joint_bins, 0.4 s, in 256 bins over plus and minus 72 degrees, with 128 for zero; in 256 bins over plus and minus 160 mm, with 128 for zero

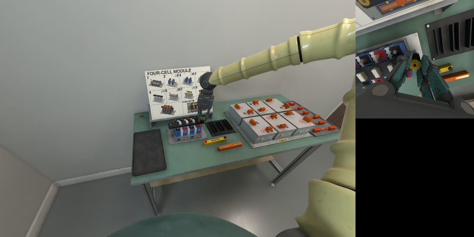R joints 136 38 31 110 -61 -58 74, 698 -257 123, -1 0 -100, -49 -87 0, 22. Torso joints 620. Base. Camera 134 -14 627, 75 -12 -65, -16 -99 0

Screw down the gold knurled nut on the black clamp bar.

135 118 114 128 142 139 202 0 128 128 128 128
